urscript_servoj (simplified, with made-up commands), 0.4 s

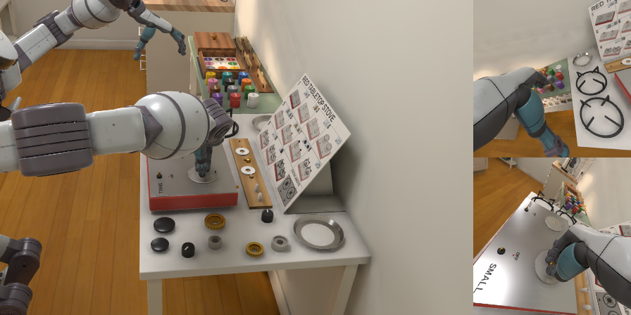R joints 163 39 -130 101 -37 42 134, 740 -85 88, -1 0 -100, 20 98 0, 5, tips 21 45 153, 34 67 154, 8 73 155. L joints 129 76 -59 121 73 -100 57, 643 415 244, 1 0 -100, -94 -34 -1, 119, tips 22 29 142, 30 -145 144, 6 -145 145. Torso joints 269. Base. Camera 576 -1195 843, 19 82 -53, 98 -18 8
right: servoj([2.8406, 0.6849, -2.2715, 1.7569, -0.6486, 0.7401, 2.3306])
right: rq_move(245)
right: set_thumb([0.021, 0.045, 0.153])
right: set_index([0.034, 0.067, 0.154])
right: set_middle([0.008, 0.073, 0.155])
left: servoj([2.2503, 1.3199, -1.0330, 2.1034, 1.2801, -1.7500, 1.0029])
left: rq_move(0)
left: set_thumb([0.022, 0.029, 0.142])
left: set_index([0.030, -0.145, 0.144])
left: set_middle([0.006, -0.145, 0.145])
set_torso([0.269])
set_base([0.000, 0.000, 0.0000])

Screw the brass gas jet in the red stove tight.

right: servoj([2.7221, 0.6931, -2.1253, 1.6683, -0.6397, 0.9348, 2.1188])
right: rq_move(228)
right: set_thumb([0.021, 0.040, 0.153])
right: set_index([0.034, 0.074, 0.154])
right: set_middle([0.009, 0.078, 0.154])
left: servoj([2.2505, 1.3172, -1.0337, 2.1008, 1.2789, -1.7511, 1.0023])
left: set_thumb([0.022, 0.030, 0.142])
left: set_middle([0.006, -0.146, 0.145])
set_base([0.000, 0.000, -0.0002])
